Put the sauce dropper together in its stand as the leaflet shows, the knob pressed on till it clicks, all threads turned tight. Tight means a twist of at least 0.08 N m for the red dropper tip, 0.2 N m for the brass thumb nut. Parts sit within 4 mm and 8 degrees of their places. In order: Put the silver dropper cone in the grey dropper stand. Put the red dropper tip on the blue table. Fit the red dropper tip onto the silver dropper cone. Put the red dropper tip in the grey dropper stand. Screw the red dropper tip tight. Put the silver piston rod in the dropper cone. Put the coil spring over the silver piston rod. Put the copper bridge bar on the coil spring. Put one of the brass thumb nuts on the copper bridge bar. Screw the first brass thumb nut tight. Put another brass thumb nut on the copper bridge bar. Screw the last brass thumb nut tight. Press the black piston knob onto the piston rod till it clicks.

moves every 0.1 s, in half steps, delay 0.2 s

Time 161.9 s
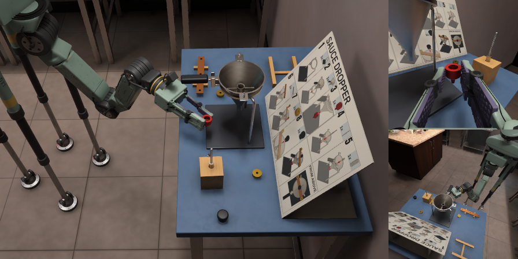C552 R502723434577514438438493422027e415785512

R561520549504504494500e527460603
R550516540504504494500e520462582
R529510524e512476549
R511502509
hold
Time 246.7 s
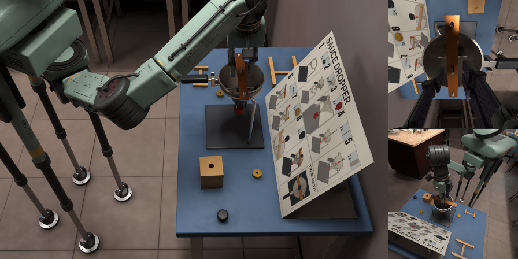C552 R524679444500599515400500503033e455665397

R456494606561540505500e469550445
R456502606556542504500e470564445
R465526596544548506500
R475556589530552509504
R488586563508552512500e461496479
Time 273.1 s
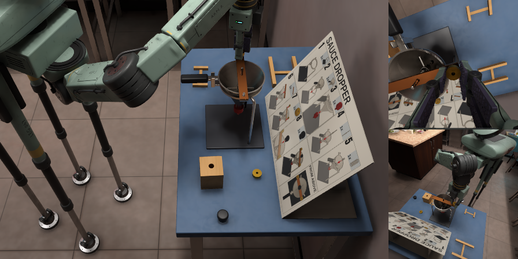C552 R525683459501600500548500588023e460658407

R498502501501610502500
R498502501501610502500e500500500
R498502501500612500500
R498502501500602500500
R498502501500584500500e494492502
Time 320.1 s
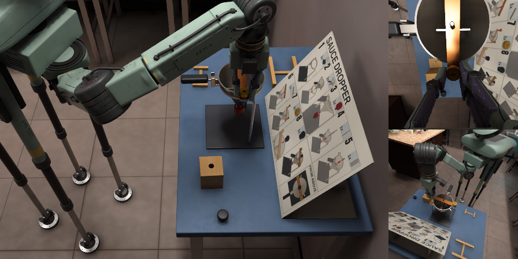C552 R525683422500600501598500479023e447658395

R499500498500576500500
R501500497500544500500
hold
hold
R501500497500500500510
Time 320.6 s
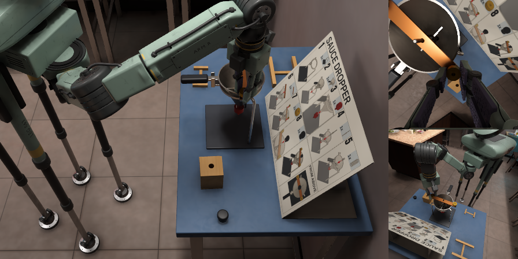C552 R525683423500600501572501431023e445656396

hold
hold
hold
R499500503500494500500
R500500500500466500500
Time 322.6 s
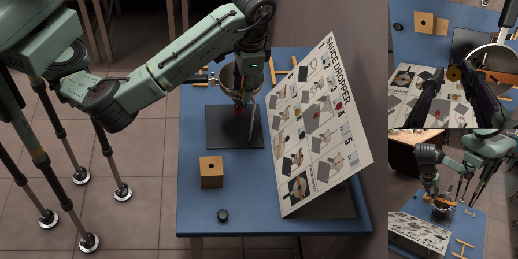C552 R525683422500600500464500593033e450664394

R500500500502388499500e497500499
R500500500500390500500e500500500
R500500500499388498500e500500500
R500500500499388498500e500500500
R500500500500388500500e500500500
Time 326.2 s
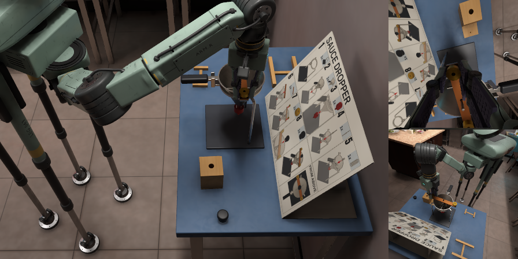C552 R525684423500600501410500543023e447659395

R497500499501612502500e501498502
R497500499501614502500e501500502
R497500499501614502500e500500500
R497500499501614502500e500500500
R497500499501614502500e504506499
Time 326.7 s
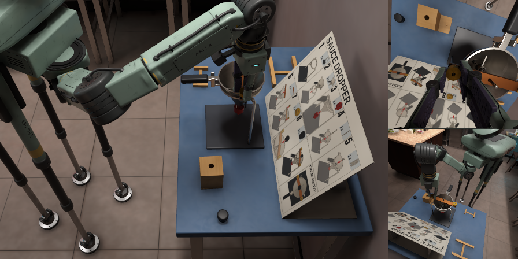C552 R525684423500600500492500600023e447658395

R497500499499612503500
R497500499499612503500e502502499
R498500501499612503500
R498500501501612502500e502502499
R498500501498612501500
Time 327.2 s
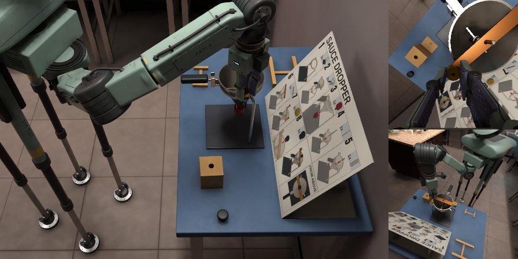C552 R525684422500600501582500558023e447658395

R498500501499612503500e503502501
R500500500501612502500
R500500500501602502500
R500500500501584502500e496490506
R500500500500558500500
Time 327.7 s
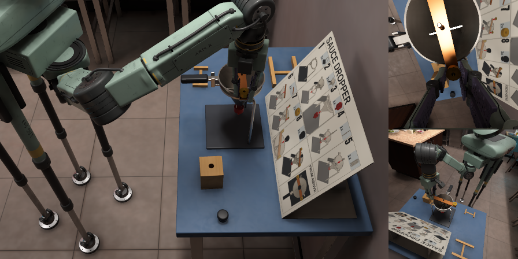C552 R525684422500600500591500459023e446657396

R500500500500526500500
hold
hold
R500500500500500500510
hold
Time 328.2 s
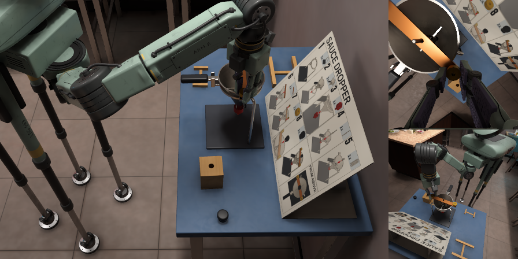C552 R525684422500600500572500431023e445656396

hold
hold
R500500500500494500500
R500500500500462500500
R500500500500428500500
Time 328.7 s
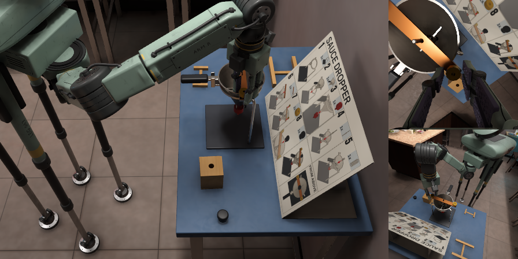C552 R525684422500600500572500431033e445656396

R500500500500404500500
R500500500500394500500e518526492
R500500500500390500500
R500500500500390500500e512514498
R500502500500388500500e504504501
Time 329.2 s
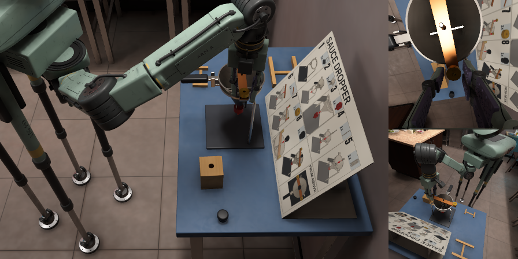C552 R525684422500600501600500500033e450663393

R500500500500390500500e501498502
R500500500500390500500e501498502
R500500500500388500500e500498500
R500500500500390500500e500500500
R500500500499388498500e500500500
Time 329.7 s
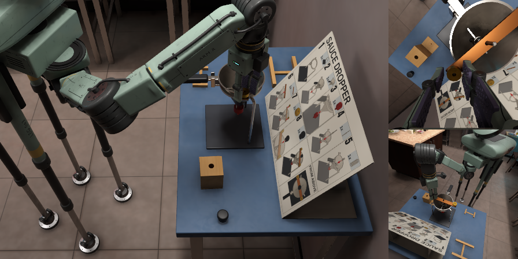C552 R525684422500600501551500586033e450664393

R500500500500390500500e500500500
R500498500500388500500e498498501
R501500502502390499500e500500500
R500500500500388500500e500502500
R500500500500386500500e500500500
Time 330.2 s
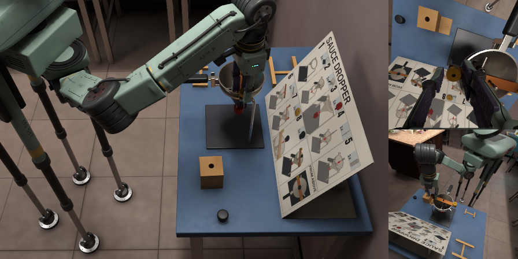C552 R525684422500600500452500588033e450664393

R500500500500390500500e500500500
R500500500500390500500e498500501
R500500500502390499500e498500501
R500500500502390499500e499500498
R500500500499392498500e499500498
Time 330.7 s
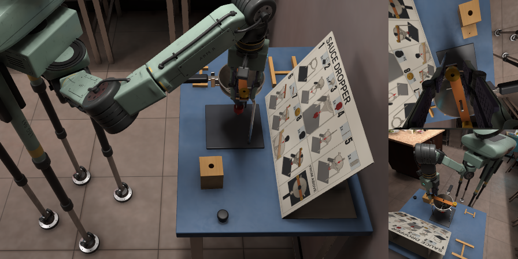C552 R525684422499600500400499503033e450664394

R500500500499404498500e500500500
R500500500500418500500e501500502
R500500500500454500500
R500500500500484500500
hold
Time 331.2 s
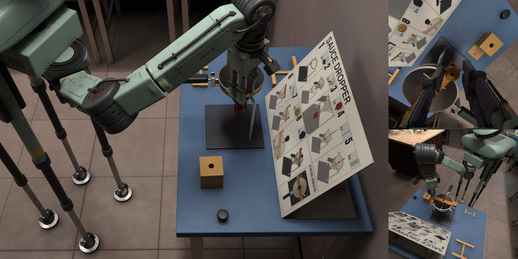C552 R525684422500600500433500426033e450664393

hold
R500500500500502500480
hold
hold
R500500500
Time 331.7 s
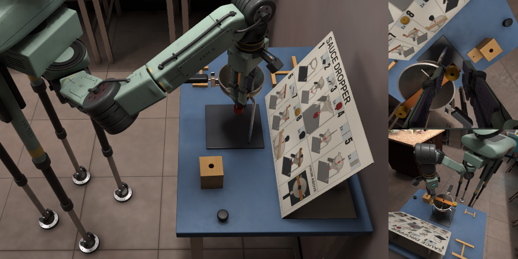C552 R525684422500600500435500424029e450664393

hold
hold
R499500498500504500500
R499500498500520500500
R499500498500544500500e491486503
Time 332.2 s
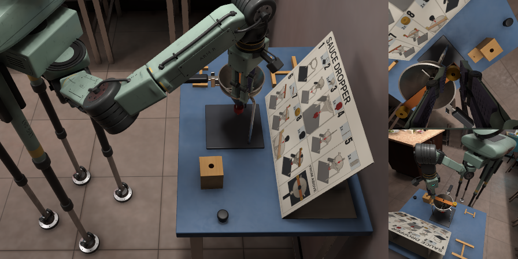C552 R525684423500600500435500424023e450664393

R499500498500574500500
R499500498500598500500e484472508
R499500498501608502500
R499500498499612503500e494486506
R499500498499612503500e499496503
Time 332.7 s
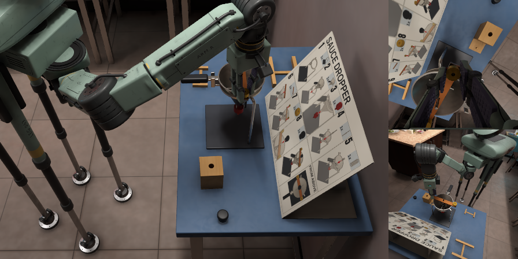C552 R525684423500600501403501475023e447659395

R499500498501610502500e504502499
R499500498501612502500
R499500498501612502500e503502501
R499500498501612502500
R499500498501610502500e504504501
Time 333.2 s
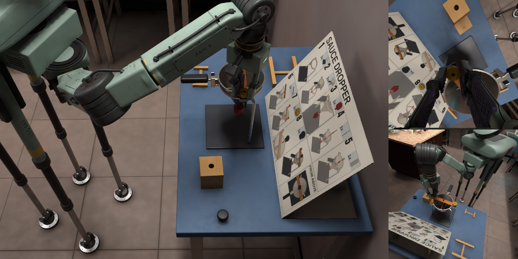C552 R525684423501600500429500571023e447659395

R499500498501612502500
R499500498501610502500e504504499
R497500499501610502500
R497500499501612502500e502502499
R497500499501612502500
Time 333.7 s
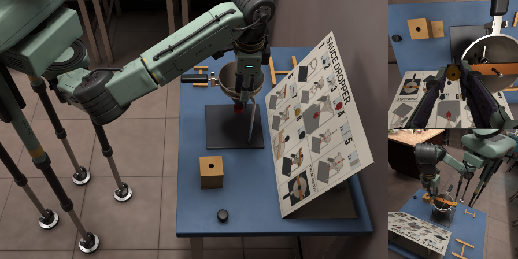C552 R525684423500600500523500597023e447659395

R499500498501612502500e504504501
R499500498501610502500
R500500500501610502500e504502501
R498500501499612503500
R500500500499604503500e504504501
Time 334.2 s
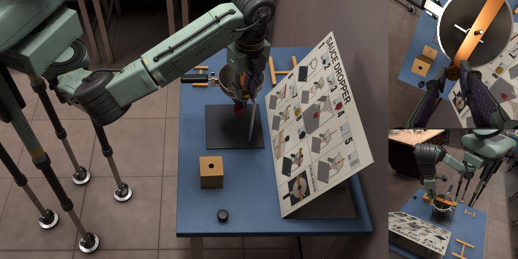C552 R525684422500600501595500530023e447659395

R500500500501578502500
R500500500500550500500
R500498500499526498500
R500498500500510500500
hold
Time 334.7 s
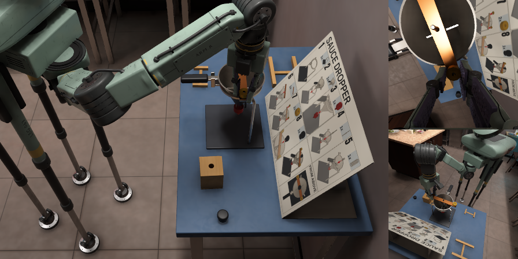C552 R525684422500600500592500461023e446658395

hold
R501500502
R501500502500500500511
hold
R501500502
hold
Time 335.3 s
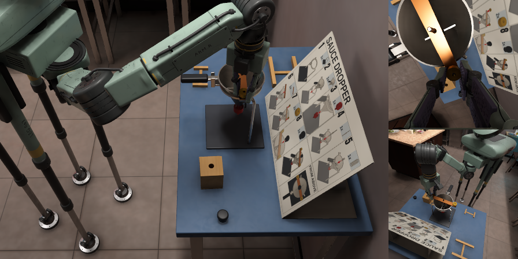C552 R525684423500600500592500460026e446658395

hold
hold
R500484500
R499474492500498500503
R490494453504488501500
R482524409511478501505
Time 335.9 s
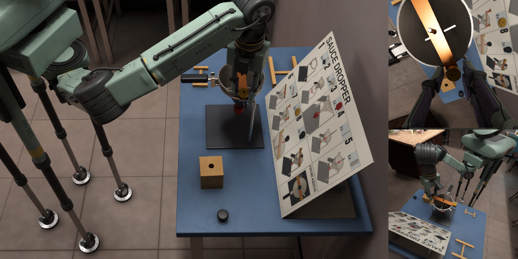C552 R525682423500600500592500460034e447657396

R478546385513472502500e462548443
R478552387513470500500e464548449
R478560393513468500500e469554453
R479570402515468499505e475560458
R479586408517466500500e474558462
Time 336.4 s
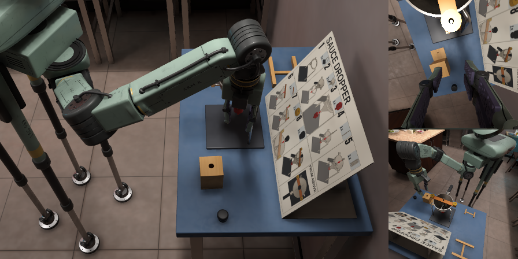C552 R520691398499599510598503481040e438670383

R478594417516464499504e474548469
R479596420516464499500e478536478
R480594424516464499500e486536484
R481584432515468499500e494528489
R486566448512476498500e500522494
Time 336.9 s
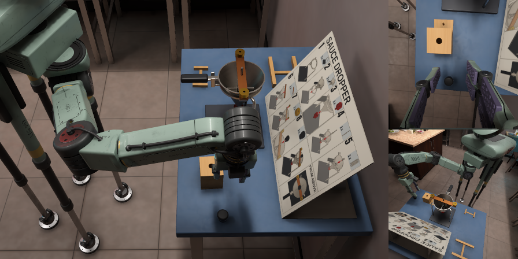C552 R514714374494597525599503514047e433682376

R492536469506486498500e501512497
R497512491
hold
hold
hold
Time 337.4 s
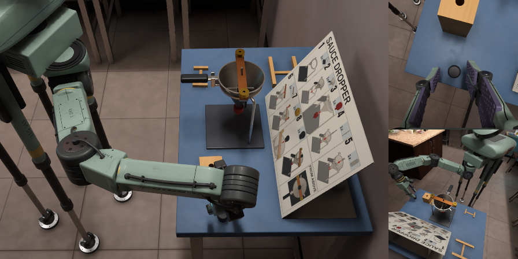C552 R511726365491595531596500529047e433686375

hold
R502520499
R504538499
R503546497
R501540497
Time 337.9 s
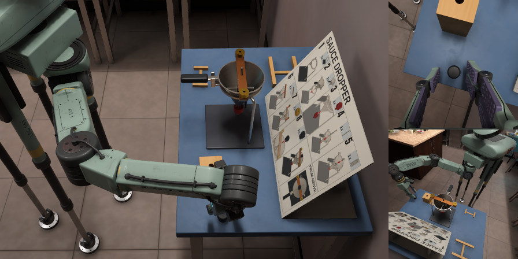C552 R511730365491595531596500529047e433688374

R500532500
R500522500
R500510500
hold
hold
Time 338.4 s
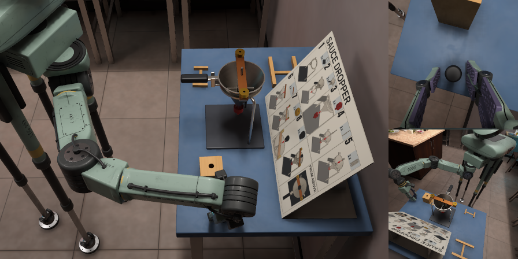C552 R512737365491595531596500529047e432692373

R500500500500500500471
hold
hold
hold
hold
hold
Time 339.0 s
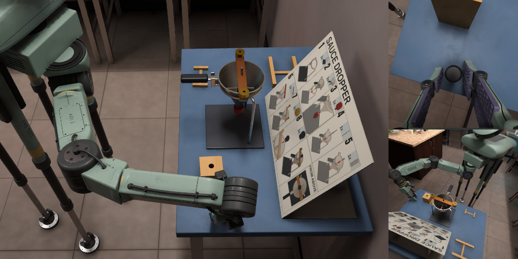C552 R512737365491595531596500529029e432692373

hold
hold
hold
hold
R500478500
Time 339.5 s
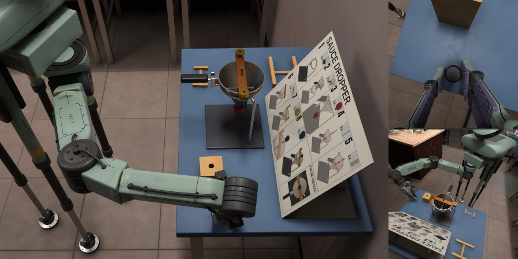C552 R512737365491595531596500529027e432692373

R501454504e507470508
R505428520500502500500e506458513
R509412539502506499500e509456514
R516404558504508499500e512456517
R519402574504508501500e516454522
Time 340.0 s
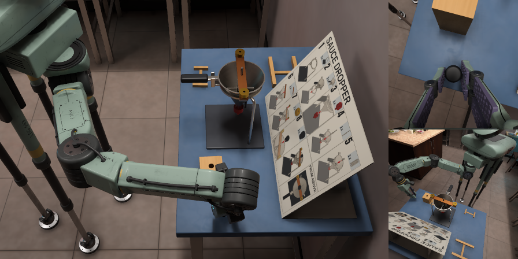C552 R512726368491595531596500528027e433684375

R520402582504510501500e517454524
R520402582506510498500e517454526
R519402580506510498500e519456530
R520402582506510498500e522454533
R521404586506510500500e526454538
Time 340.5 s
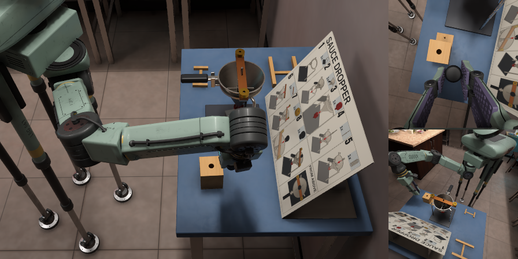C552 R517699388495594535598498520027e437672382

R520412584506510500500e528460537
R519428593502510499500e530478532
R515450600498506501500
R515476613492504503500e534494526
R514492614491504503500e536496526
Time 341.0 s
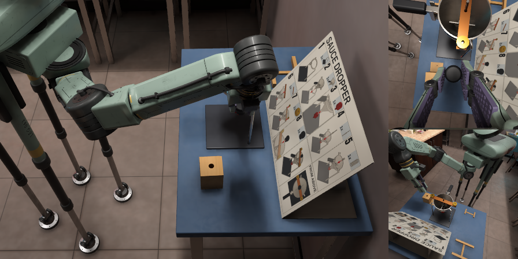C552 R523676412499593538599497510027e445663391

R511502594492502503500e527496523
R506504561497500503500
R502502529
R501502508500500500500
hold
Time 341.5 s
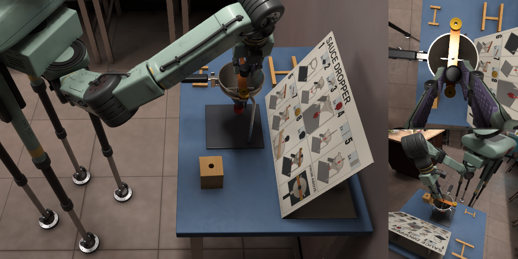C552 R526675435497595532600501509027e452661396

hold
R499500509
R496500520
R494500525
R495502523e504506499
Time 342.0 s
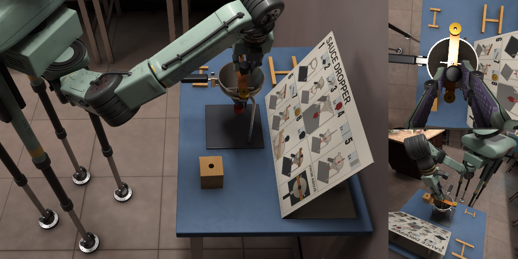C552 R526675437497595532600500509027e452661397

R498502513e509514497
R499504504e509516495
R500506500e504512494
R500506500
R500508500
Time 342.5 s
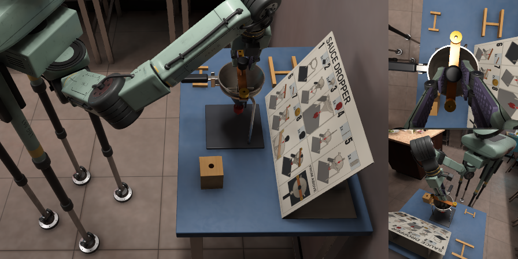C552 R525676441497595532600500509027e453664396

R500508500500502500500
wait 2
R500500500
hold
R500502500
R500506500
R500512500
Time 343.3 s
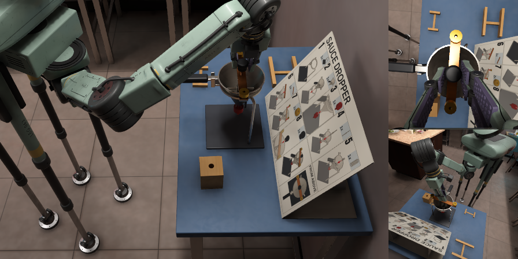C552 R525677441497595532600500508027e453664395

R500514500
R500514500
R502518499
R502522499
hold
